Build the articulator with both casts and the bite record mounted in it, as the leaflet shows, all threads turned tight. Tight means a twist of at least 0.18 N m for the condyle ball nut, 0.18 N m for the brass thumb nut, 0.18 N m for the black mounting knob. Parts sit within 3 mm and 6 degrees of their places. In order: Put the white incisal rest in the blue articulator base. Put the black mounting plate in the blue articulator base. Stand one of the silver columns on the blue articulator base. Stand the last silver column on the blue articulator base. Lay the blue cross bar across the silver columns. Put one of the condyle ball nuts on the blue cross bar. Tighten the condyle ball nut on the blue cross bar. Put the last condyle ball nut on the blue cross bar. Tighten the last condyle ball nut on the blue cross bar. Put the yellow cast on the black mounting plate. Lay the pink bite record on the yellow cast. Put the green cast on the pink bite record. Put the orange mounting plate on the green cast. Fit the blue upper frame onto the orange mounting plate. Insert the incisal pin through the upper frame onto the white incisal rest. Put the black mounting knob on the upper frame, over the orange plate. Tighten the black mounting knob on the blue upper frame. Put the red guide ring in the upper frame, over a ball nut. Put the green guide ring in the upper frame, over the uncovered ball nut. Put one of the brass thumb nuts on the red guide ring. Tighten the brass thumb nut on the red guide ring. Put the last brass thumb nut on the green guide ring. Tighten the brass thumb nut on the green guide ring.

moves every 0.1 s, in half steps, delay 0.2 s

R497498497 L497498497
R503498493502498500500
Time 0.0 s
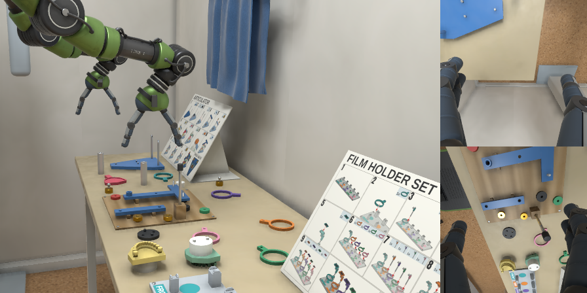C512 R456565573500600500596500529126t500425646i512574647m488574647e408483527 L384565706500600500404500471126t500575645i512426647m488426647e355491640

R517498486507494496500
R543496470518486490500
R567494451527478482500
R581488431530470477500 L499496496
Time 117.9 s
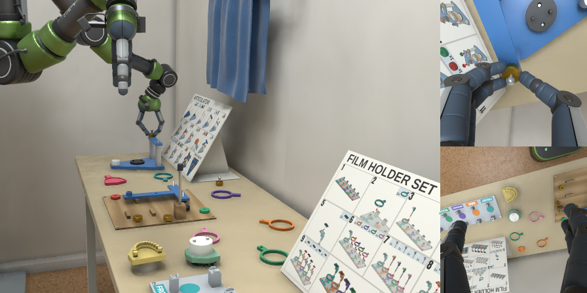C512 R453518491499600500478499598126t500425646i512574647m488574647e382511529 L433587716505600499400505508015t500515643i512482646m488485645e387491668

hold
Lt500482492i500518492m500514494
Lt500492497i500508497m500506498
Lt500501500i500499500m500499500
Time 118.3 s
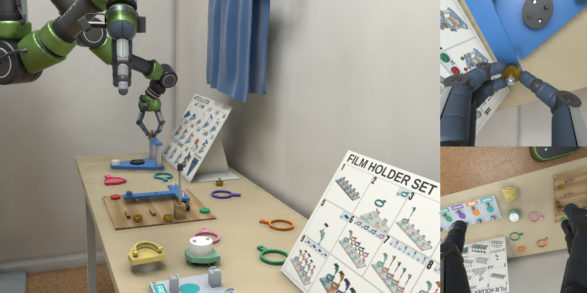C512 R453518491499600500478499598126t500425646i512574647m488574647e382511529 L433587716505600500401505514016t500516644i512481646m488485645e386491667

Lt500502500i500499500m500498500
Lt500503500i500498500m500497500
Lt500503500i500497500m500497500
Lt500503500i500497500m500497500
Li500499500
hold
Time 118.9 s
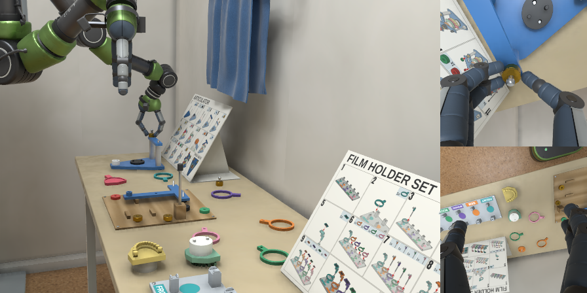C512 R453518491499600500478499598126t500425646i512574647m488574647e382511529 L433587716505600500401505514023t500520644i512478646m488481646e386492667

hold
L498478500t500505501i500496500m500495500
L498456500t500506501m500494500
L497436497t500506501i500496500
L494434489t500504501m500496501
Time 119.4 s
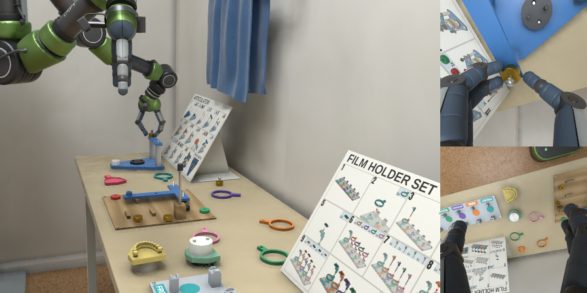C512 R453518491499600500478499598126t500425646i512574647m488574647e382511529 L433586716505600500401505514028t500522644i512477646m488478646e386492667

L487458460498496500500
L479492429498492500500i500499500
L471524404498490500500
L467538393500492500500
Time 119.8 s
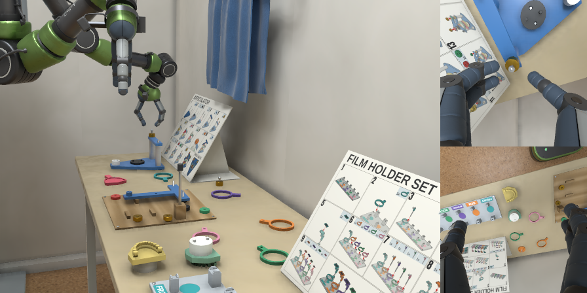C512 R453518491499600500478499598126t500425646i512574647m488574647e382511529 L433576714505600500401505514038t500528645i512473646m488473647e380497662

L466546389500492500500
L466548389500492500500
L466548389
L466548391
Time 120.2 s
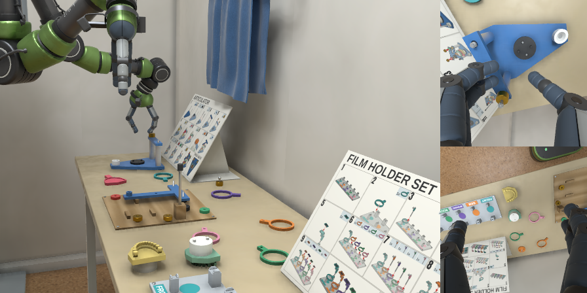C512 R453518491499600500478499598126t500425646i512574647m488574647e382511529 L427581696505600500400505508039t500529645i512472646m488472647e370504651

L467548393
L470546398
L473538414
L480528435
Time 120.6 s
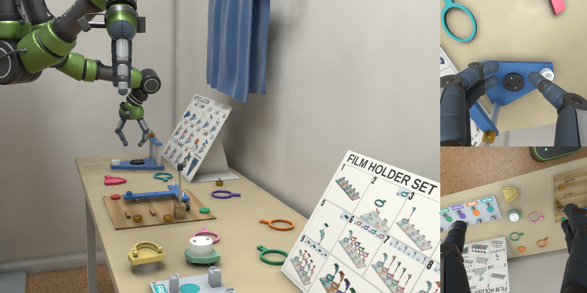C512 R453518491499600500478499598126t500425646i512574647m488574647e382511529 L422590676504600500400504506039t500529645i512472646m488472647e361508642

L488516462
hold
hold
hold
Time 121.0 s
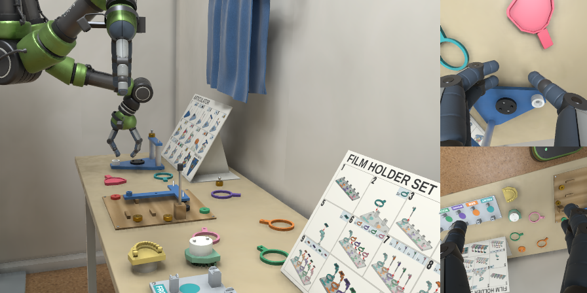C512 R453518491499600500478499598126t500425646i512574647m488574647e382511529 L418596663504600500400504506039t500529645i512472646m488472647e356510638

B501499500
B506494500
B516485500
B528476500
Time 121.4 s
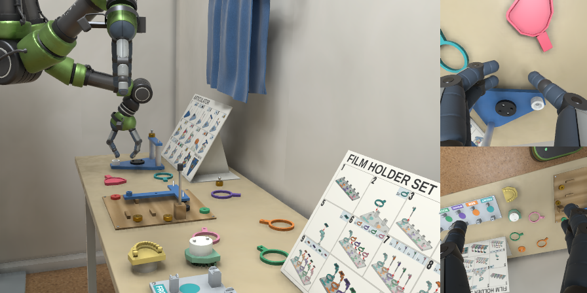C512 R454518491499600500478499598126t500425646i512574647m488574647e382511529 L418596662504600500400505506039t500529645i512472646m488472647e356510638

B537468500
L511502496 B542463500
B543462500
B541464500
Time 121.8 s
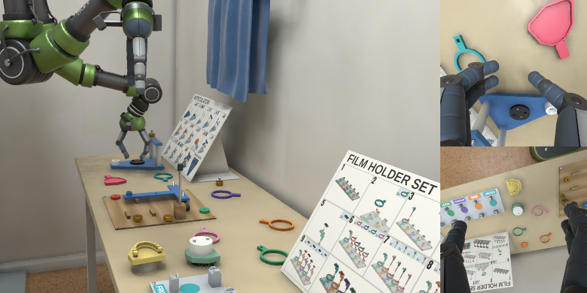C512 R465517486500600500478500598126t500425646i512574647m488574647e396511524 L430596658505600500400505506039t500529645i512472646m488472647e370510633

B535469500
B526476500
B515486500
hold
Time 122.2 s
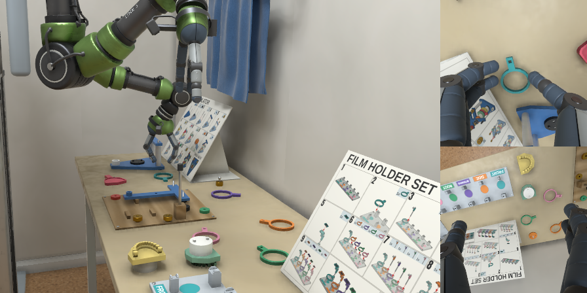C512 R491519477499600501478499598126t500425646i512574647m488574647e417511516 L455596649504600500400504506039t500529645i512472646m488472647e391510624

hold
B500500500
B502498500
B504497500
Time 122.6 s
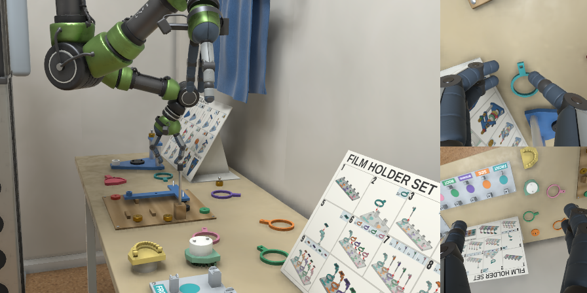C512 R494518475499600501478499598126t500425646i512574647m488574647e422511514 L458596647504600500400504506039t500529645i512472646m488472647e396510622

B504496500
B505496500
B505495500
B506495500
